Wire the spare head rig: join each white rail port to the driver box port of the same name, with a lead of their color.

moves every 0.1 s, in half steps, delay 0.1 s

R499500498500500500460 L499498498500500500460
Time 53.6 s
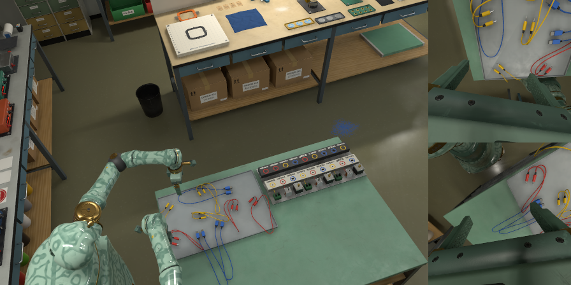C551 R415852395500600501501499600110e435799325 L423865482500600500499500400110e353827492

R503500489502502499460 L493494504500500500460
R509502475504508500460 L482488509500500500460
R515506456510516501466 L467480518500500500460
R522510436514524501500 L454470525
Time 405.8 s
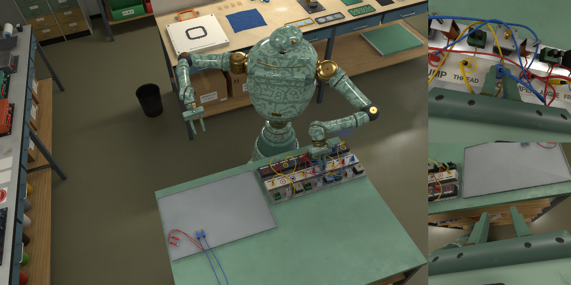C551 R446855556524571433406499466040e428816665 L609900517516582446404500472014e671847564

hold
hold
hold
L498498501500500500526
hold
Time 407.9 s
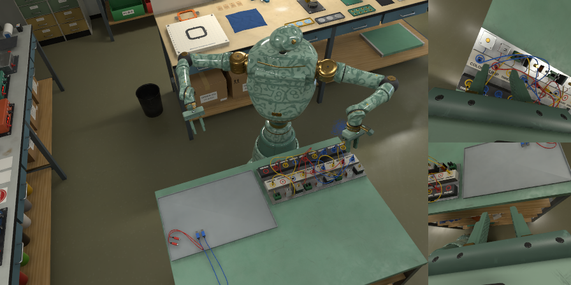C551 R446855556524571433406499466040e428816665 L645870522504597478415492448040e693819586

L615500495526480511500
L613500494524482507500
L600500496521484505500
L585500497515488503500
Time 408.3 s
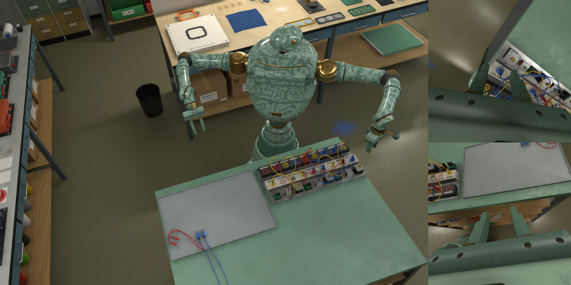C551 R446855556524571433406499466040e428816665 L668870521497600496424495435040e696816591

L564500497510492501500
L544500497506496499500
L521500498504498498500
hold
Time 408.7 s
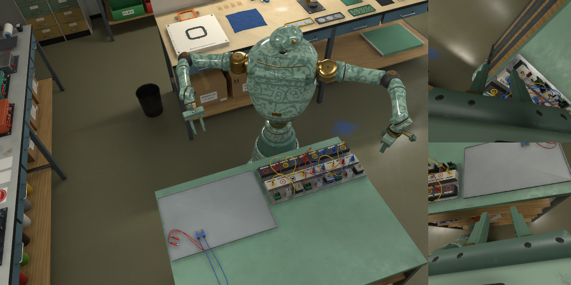C551 R446855556524571433406499466040e428816665 L683870521494600505428499430040e695816590

hold
L501500502
hold
B502497499
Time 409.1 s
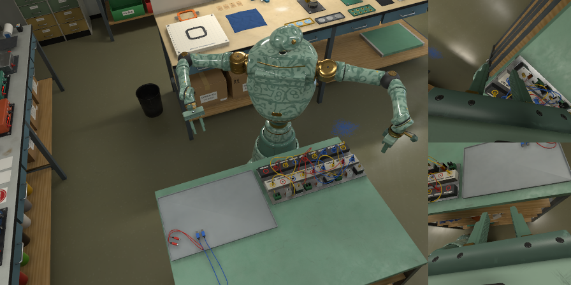C551 R446855556524571433406499466040e428816665 L684870521495600505429500430040e695816590

B506493496
B510487493
B514482490
B518476488
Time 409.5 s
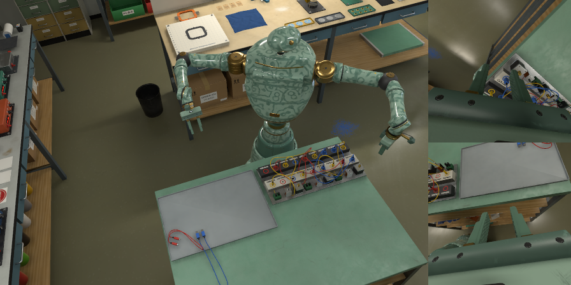C551 R441855556523571433406499467040e425816665 L678870517495600505428500431040e691816587

B522472485
B524468483
B527465481
B529461480
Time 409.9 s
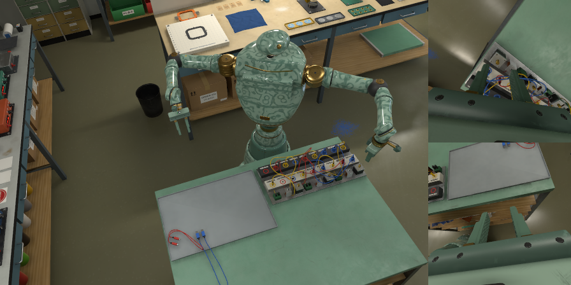C551 R422855556520571432404499471040e413816665 L658870507495600506425500434040e676816576

B531459479
B532458478
B533457477
B533456477
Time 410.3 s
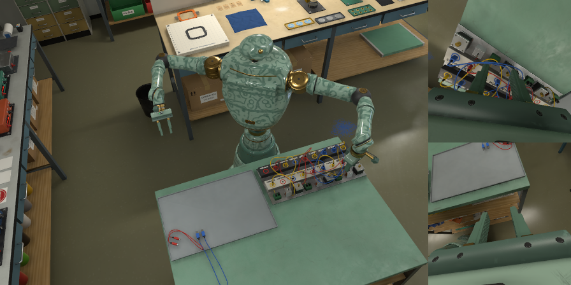C551 R397855557516571431403499477040e395816667 L629870493496600506421500439040e652816562

B531458478
B531459479
B529461480
B527464481
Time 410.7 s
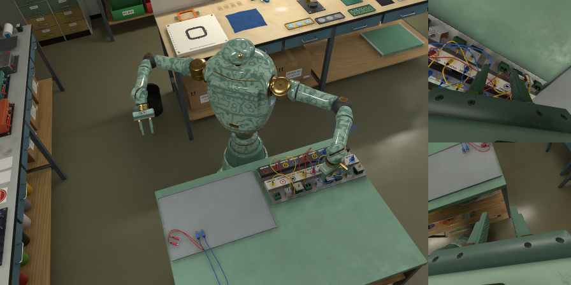C551 R371855560511571430401499483040e376816670 L599870482496600506417500444040e626816549

B525467483
B522471485
L503500501 B519476487
B514481490
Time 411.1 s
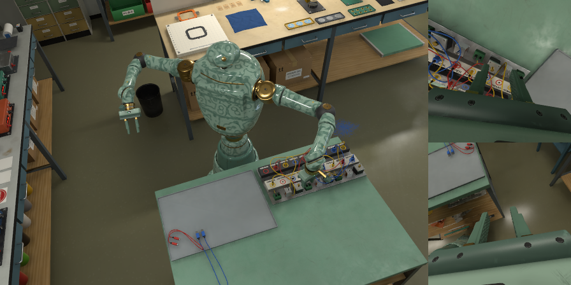C551 R352855564508571430401499488040e361816673 L575870474497600506414500448040e604816540

B510487493
B506492496
B503497498
B503498499
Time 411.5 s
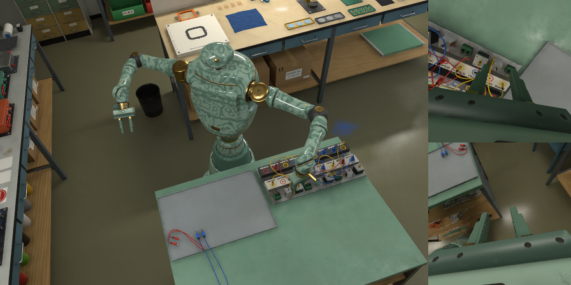C551 R345855565507571430401499490040e355816675 L566870472497600506413500450040e595816536

B505496498
B509493496
B512490493
B516488492
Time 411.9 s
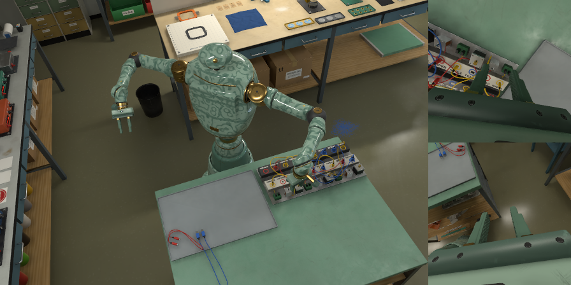C551 R342855565506571429400499491040e353816674 L562870470496600506413500451040e592816534

B519485491
B522483489
B524481487
B526480487
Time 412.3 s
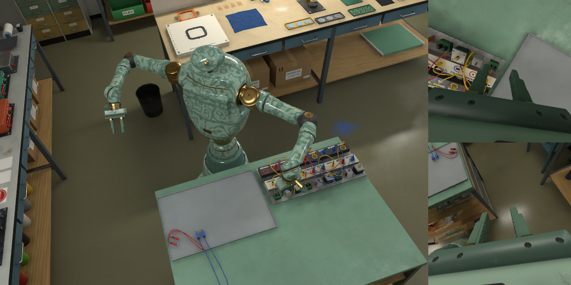C551 R330855565504571429400499494040e345816674 L548870464497600506412500453040e580816528

B528478486
B530476485
B532474483
B533474483
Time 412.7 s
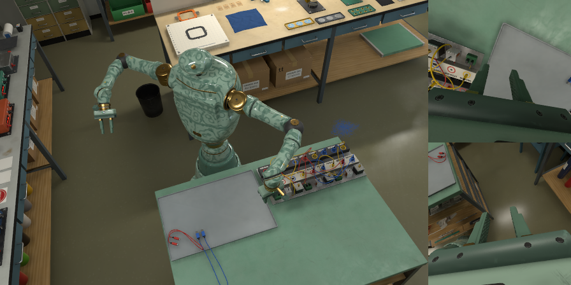C551 R314855566501571429400499498040e334816674 L527870455497600507410500457040e563816518

B534473483
B534473483
B534473483
B533474483
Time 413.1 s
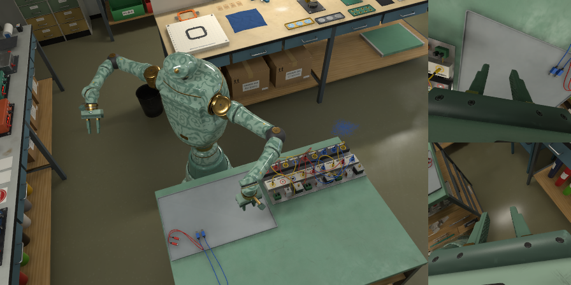C551 R294855568497571429400499503040e320816675 L502870447497600507408500462040e541816508

B533474483
B532475484
B531475484
B529477485
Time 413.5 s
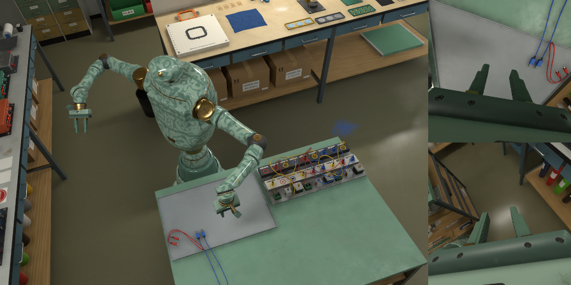C551 R276855571494571430400499508040e307816677 L477870439498600507406500466040e519816498

B527479486
B525481488
B522482489
B519485490
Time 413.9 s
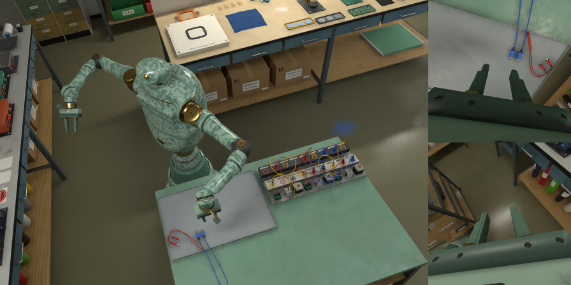C551 R261855574491571430401499512040e296816678 L457870435498600507405500470040e500816492

B516487492
B513490494
B510493495
B506495496
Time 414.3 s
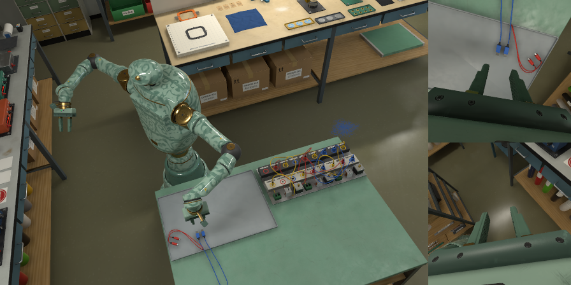C551 R252855576490571430401499514040e289816680 L445870432498600507404500472040e489816488

hold
hold
hold
hold
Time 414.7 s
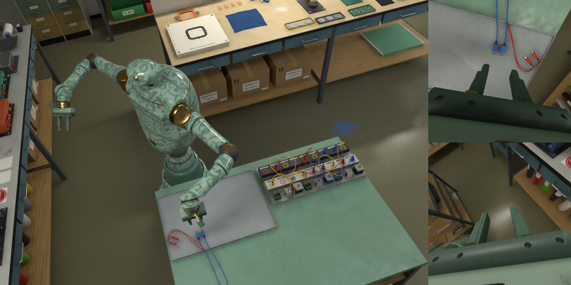C551 R251855577489571430401499514040e287816680 L443870432498600507404500472040e486816487

hold
hold
hold
hold
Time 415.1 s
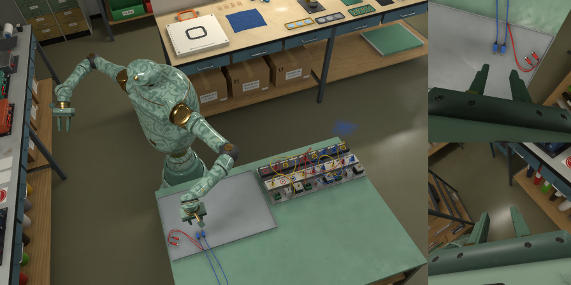C551 R251855577489571430401499514040e287816680 L443870432498600507404500472040e486816487

hold
L511504499503500501500
L520512496505500502500
L521532498511498503500
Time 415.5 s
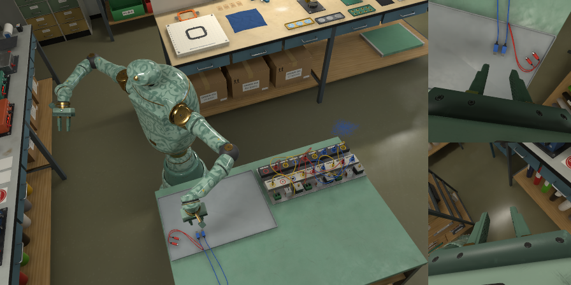C551 R251855576489571430401499514040e287816680 L445871432498600508404500472040e486816487

L513554500519498506500
L506574503524498507500
L503582505527498508500
L503578505526498506500
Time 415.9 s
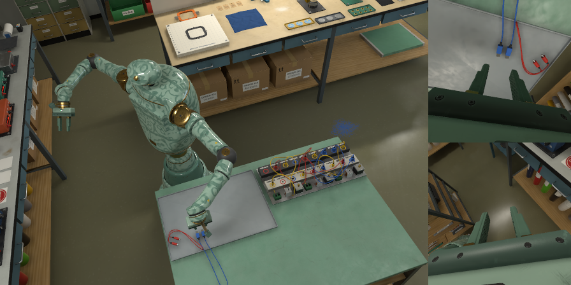C551 R251855576489571430401499514040e287816680 L447883432493597522404500471040e483820485

L501566506521498505500
L500548504514500504500
L502532504506500503500
L501516502503500501500
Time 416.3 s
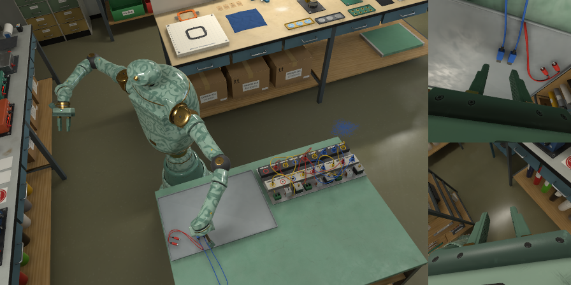C551 R251855576489571430401499514040e287816680 L447896433489593535404500470040e476828481

hold
hold
hold
hold
L502510504500500500481
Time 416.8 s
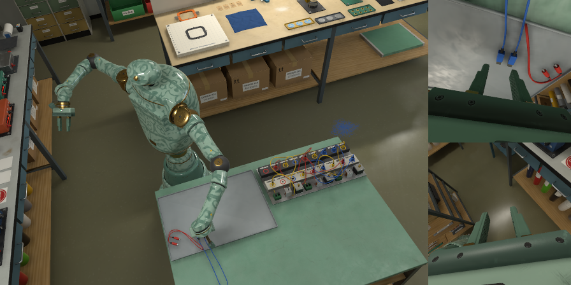C551 R251855576489571430401499514040e287816680 L447897433489593536405500470040e475829480

L501520506
L499530510
L498536513
L499532510498498501500
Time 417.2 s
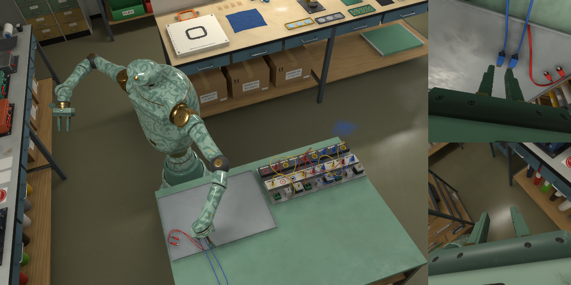C551 R251855576489571430401499514040e287816680 L447901434489593536405500470021e475830480

L499524507
L500512504
hold
hold
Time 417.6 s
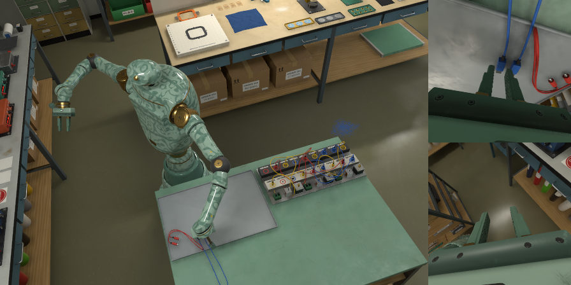C551 R251855576489571430401499514040e287816680 L447906436488593535405500469021e475831481

hold
L501512502
L501524502502502499500
L501528502
L500522500
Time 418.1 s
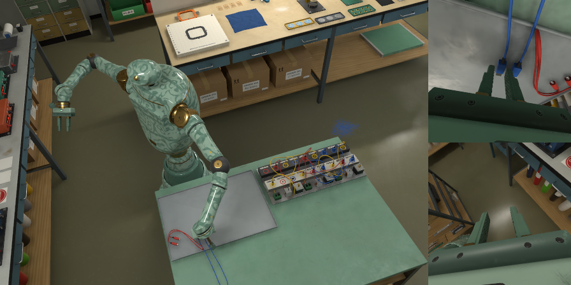C551 R251855577489571430401499514040e287816680 L447909436489593536405500470021e474833481

L500512500
hold
hold
hold
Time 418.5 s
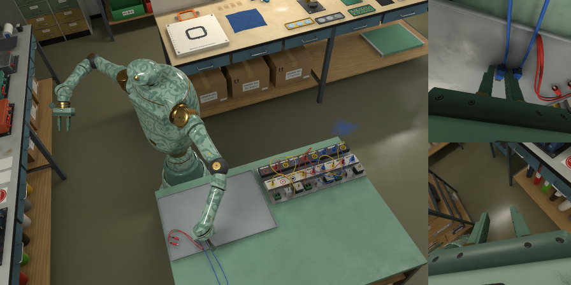C551 R251855577489571430401499514040e287816680 L447911436489593536405500470021e473834480

L500500500499500498479
L500498500
hold
hold
hold
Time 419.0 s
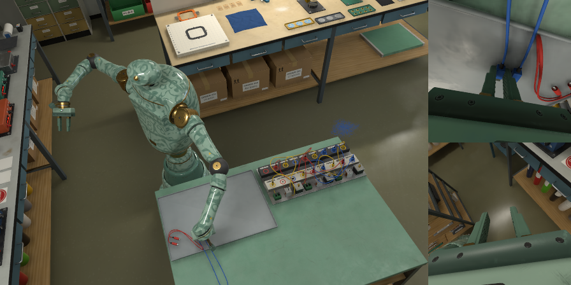C551 R251855576489571430401499514040e287816680 L447911436490593536405501470014e473834480

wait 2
L502484504
L507470508500504500500
L512472514498522501500
L517484518496540502500
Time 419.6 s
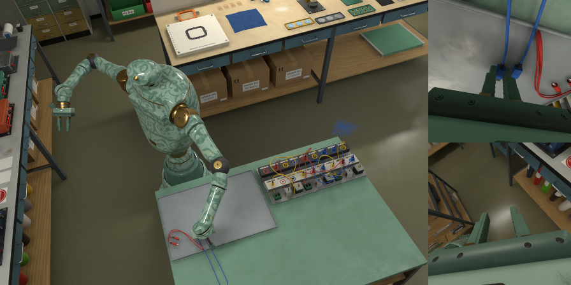C551 R251855576489571430401499514040e287816680 L448908436490593536404501471014e475832481

L520494521494552501500
L521498523496558500500
L524498523497564499500
L527498524499566498500
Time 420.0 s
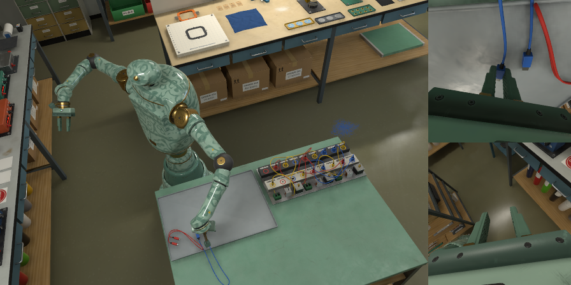C551 R251855576489571430401499514040e287816680 L451906440502594534400500505014e479828483

L525500525504564498500
L524502523505560497500
L520504521505556497500
L519510519505548497500
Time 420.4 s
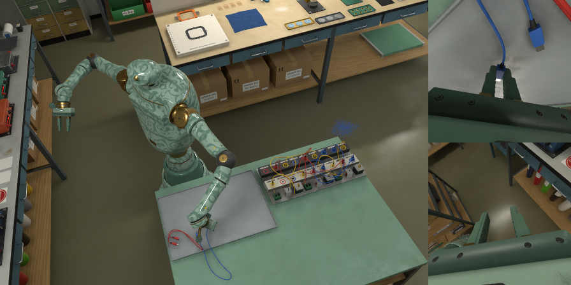C551 R251855576489571430401499514040e287816680 L456906445518594530413501550014e482826485

L512520514505528497500
L507526508
L504520503
hold
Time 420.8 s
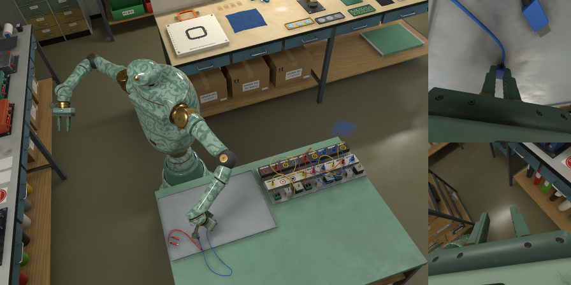C551 R251855577489571430401499514040e287816680 L459910448526592528427500568014e483827485

L499500503498500501500
hold
hold
hold
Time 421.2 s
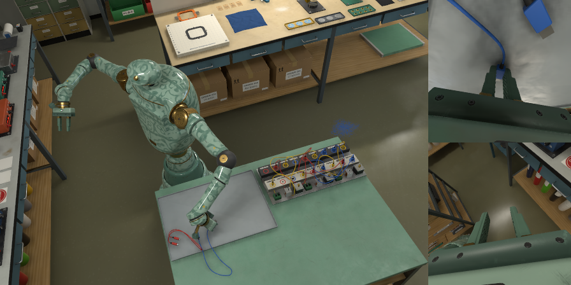C551 R251855576489571430401499514040e287816680 L459911448526593527427501568014e483827485

L502502499
L502504499
hold
hold
hold
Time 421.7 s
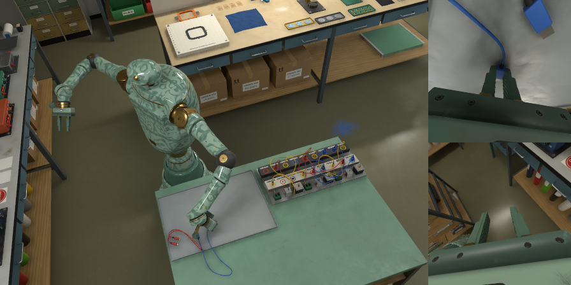C551 R251855577489571430401499514040e287816680 L459911448526593527426501568014e483827485

L500500500500500500510
L502496499502500499503
L500496500505500497500
L500496500508500493500
L498496501515500485500
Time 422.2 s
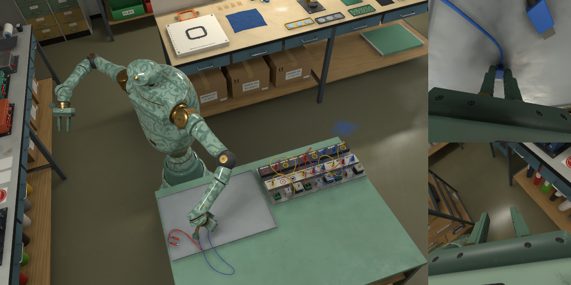C551 R251855576489571430401499514040e287816680 L460911448527592529426500568017e482827485

L500494500521500480500
L499496498524500478500
L501498497523500476500
L499498498521500480500
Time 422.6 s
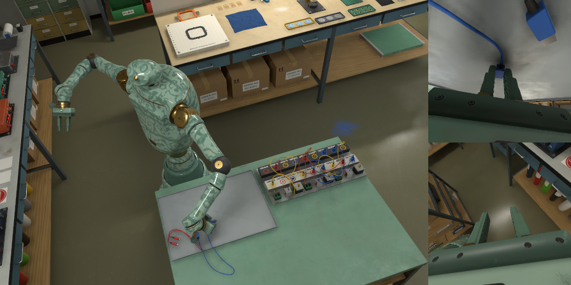C551 R251855576489571430401499514040e287816680 L459910448537583541426500568017e475834481

L499498498517500484500
L500498500511500487500
L500500500507500492500
L500502500504500495500
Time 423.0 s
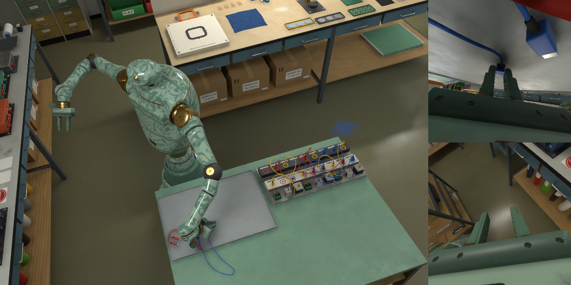C551 R251855576489571430401499515040e287816680 L459910448546572551426500567017e465840478

L501506502
hold
hold
hold
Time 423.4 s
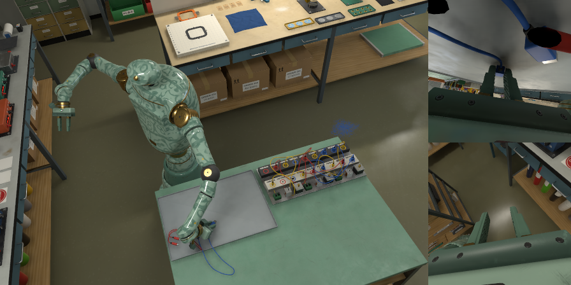C551 R251855577489571430401499514040e287816680 L459910448548570553426500567017e462841477

L502500499500500500492
L502498499500500500492
L501498502500500500493
L501498502498500501493
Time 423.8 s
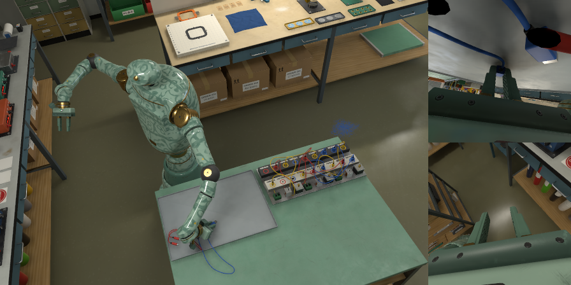C551 R251855576489571430401499514040e287816680 L459910448548570553426500567014e462841477

L500498500500500500493
hold
L500500500
hold
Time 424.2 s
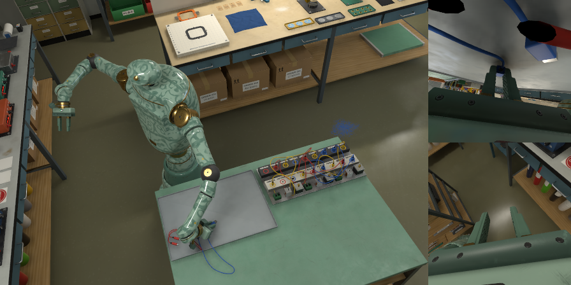C551 R251855576489571430401499514040e287816680 L459910448548570553426500567014e462841477

hold
hold
L500482500
L500462500498500501500
L500440500492500502500
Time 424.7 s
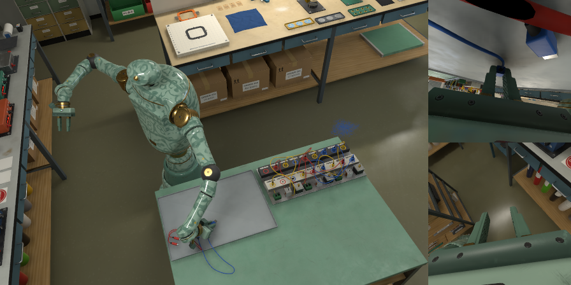C551 R251855576489571430401499514040e287816680 L459908448548570552426500567014e463840477

L502426499484498504500
L503420494465494510500
L504420491446492518500
L505424488435488523500
